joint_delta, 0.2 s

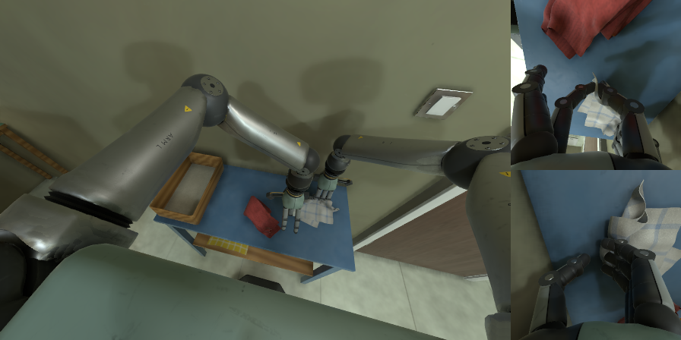R joints 89 20 -126 72 -54 9 -39, 598 -181 33, 1 0 -100, -100 -8 -1, 20, tips 0 -18 144, 23 16 146, 0 20 147, -23 15 146. L joints 96 -3 -124 91 -55 5 14, 459 -44 76, 0 0 -100, 99 17 0, 0, tips 0 8 144, 23 -78 145, 0 -5 148, -23 -87 141. Torso joints 789. Base. Camera 130 16 729, 60 14 -79, 23 -97 0

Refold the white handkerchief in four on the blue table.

R499497500495500502498511t500493500i500507501m500504500r500508501 Lt500476486i500500500m500540472r500500500 B500500500
